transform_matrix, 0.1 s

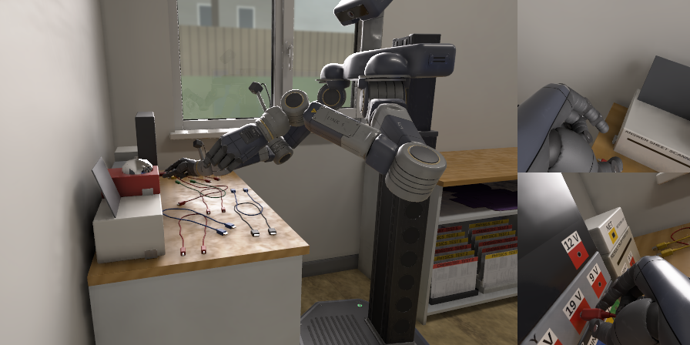R 719 -223 854, 91 4 -42, 13 -97 20, 0, tips 15 37 124, 16 59 125, 7 43 71, -10 40 63, -21 39 57. L 528 268 997, 56 -47 -69, -65 -76 -1, 18, tips 15 -24 124, 16 -70 125, 6 -43 75, -10 -40 66, -22 -39 60. Base. Camera 518 1121 1175, -11 -97 -23, -99 12 0
right matrix: 0.398 0.135 0.907 0.719 0.239 -0.970 0.039 -0.223 0.885 0.202 -0.419 0.854; gripper: 0.000; thumb: 0.015 0.037 0.124; index: 0.016 0.059 0.125; middle: 0.007 0.043 0.071; ring: -0.010 0.040 0.063; little: -0.021 0.039 0.057
left matrix: 0.519 -0.648 0.558 0.528 -0.449 -0.761 -0.467 0.268 0.727 -0.008 -0.686 0.997; gripper: 0.018; thumb: 0.015 -0.024 0.124; index: 0.016 -0.070 0.125; middle: 0.006 -0.043 0.075; ring: -0.010 -0.040 0.066; little: -0.022 -0.039 0.060
base: 0.000 0.000 0.000

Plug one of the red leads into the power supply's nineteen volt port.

right matrix: 0.402 0.141 0.905 0.719 0.234 -0.971 0.047 -0.223 0.885 0.193 -0.423 0.855; thumb: 0.019 0.067 0.109; index: 0.022 0.027 0.109; middle: 0.007 0.043 0.069; ring: -0.010 0.040 0.061; little: -0.020 0.040 0.055
left matrix: 0.518 -0.648 0.558 0.528 -0.449 -0.761 -0.467 0.268 0.728 -0.008 -0.686 0.997; thumb: 0.015 -0.023 0.124; index: 0.015 -0.070 0.125; little: -0.021 -0.039 0.060
